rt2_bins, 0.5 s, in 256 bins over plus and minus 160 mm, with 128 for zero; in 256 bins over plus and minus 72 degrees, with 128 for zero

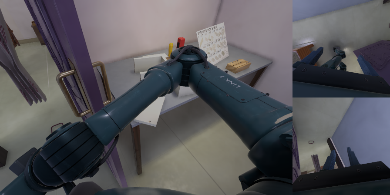R 276 170 256, 23 69 -68, -78 55 30, 36. L 123 439 354, 4 9 -100, 95 -31 0, 110. Base. Head -22 42. Camera 107 -31 579, 69 -28 -67, -37 -93 0

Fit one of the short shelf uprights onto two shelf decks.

0 141 88 128 140 181 101 153 128 128 128 128 128 128 1 128 128 128 128 128
